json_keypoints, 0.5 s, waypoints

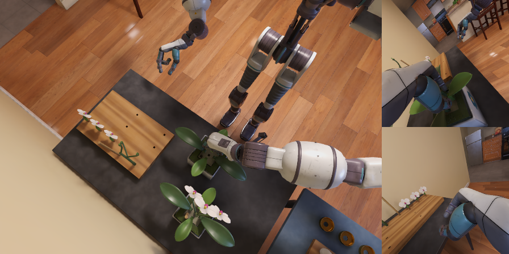R 343 -427 133, 74 27 -62, 34 -94 0, 12, tips 21 35 153, 23 81 155, 9 54 93. L 544 1 180, 10 -9 -99, -8 99 -10, 12, tips 22 -35 154, 23 -81 155, 9 -54 92. Base. Camera 786 56 1147, -26 -19 -95, -59 81 0
{"right": {"points": [254.4, -459.0, 207.9, 337.2, -411.8, 133.4, 348.4, -442.1, 133.5], "thumb": [21.1, 35.3, 153.0], "index": [23.1, 81.5, 154.8], "middle": [8.6, 54.5, 92.9]}, "left": {"points": [532.2, 11.3, 299.2, 542.9, 16.8, 178.7, 545.5, -15.4, 181.8], "thumb": [21.6, -34.9, 153.5], "index": [22.9, -81.3, 155.0], "middle": [8.6, -54.3, 92.4]}, "base": [0.0, 0.0, 0.000]}

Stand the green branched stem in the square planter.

{"right": {"points": [254.1, -459.1, 207.7, 337.0, -412.0, 133.1, 348.0, -442.1, 133.2], "thumb": [21.0, 35.4, 153.0], "index": [23.0, 81.3, 154.8], "middle": [8.6, 53.8, 92.2]}, "left": {"points": [561.6, -31.5, 358.9, 549.2, -29.3, 238.5, 560.2, -59.7, 241.2], "thumb": [21.7, -35.1, 153.5], "index": [22.6, -81.0, 154.9], "middle": [8.6, -54.3, 93.1]}, "base": [-0.1, 0.1, 0.000]}
